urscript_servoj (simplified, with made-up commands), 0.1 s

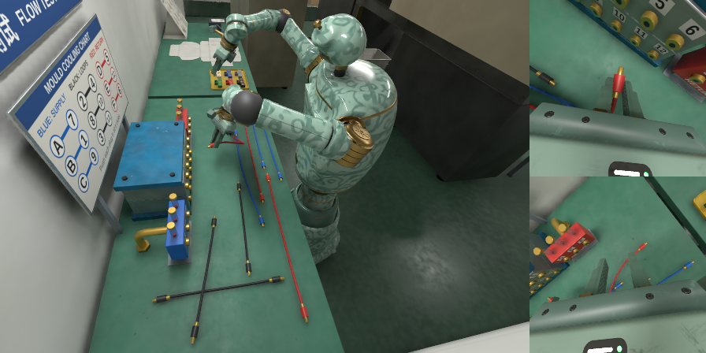R joints 135 57 -110 113 -126 100 -140, 526 -303 296, 45 -13 -88, -28 -96 0, 34. L joints 116 -2 -117 91 -124 94 -82, 508 -4 125, 38 25 -89, 54 -84 -1, 17. Torso joints 293. Base. Camera 377 775 790, -8 -67 -74, -100 2 9
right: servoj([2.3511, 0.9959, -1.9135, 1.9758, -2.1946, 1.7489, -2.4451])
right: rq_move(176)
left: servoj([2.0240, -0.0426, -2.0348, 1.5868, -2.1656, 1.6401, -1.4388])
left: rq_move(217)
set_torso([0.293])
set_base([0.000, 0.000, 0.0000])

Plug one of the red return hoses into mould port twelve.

right: servoj([2.3465, 0.9955, -1.9141, 1.9752, -2.1954, 1.7451, -2.4430])
left: servoj([1.9623, -0.0571, -2.0483, 1.5389, -2.2181, 1.5320, -1.5410])
left: rq_move(255)
set_torso([0.294])
set_base([0.000, 0.000, -0.0003])
